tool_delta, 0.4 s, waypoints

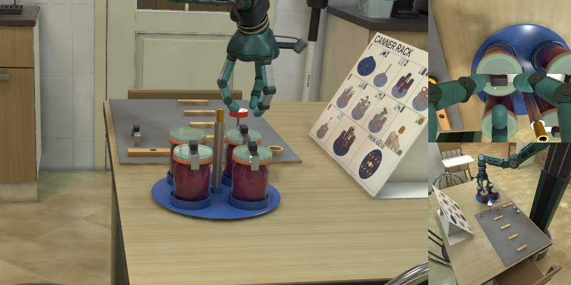R 86 344 1339, 0 100 0, -40 0 -92, 35, tips 0 -26 152, 23 13 153, -22 13 152. Base. Camera 509, 2 30 95, 100 -5 0

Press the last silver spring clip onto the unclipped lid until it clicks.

R501500492501500501501t500499500i500500500m500500500 B500500500
